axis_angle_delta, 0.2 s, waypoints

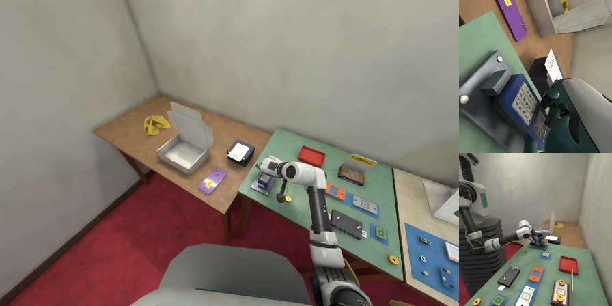R 510 -139 28, 45 -22 -86, 44 90 0, 27, tips 16 19 106, 16 77 108, 6 43 74, -10 40 66, -21 39 59. Base. Camera 79 4 629, 66 7 -75, 10 -100 0

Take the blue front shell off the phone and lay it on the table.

position: 0.0 0.0 0.1; gripper: 1.1; thumb: 0.1 1.9 -0.5; index: 0.3 -1.9 -0.7; middle: 0.0 0.0 -0.3; ring: 0.0 0.0 -0.3; little: 0.0 0.0 -0.2
base: 0.0 0.0 0.0
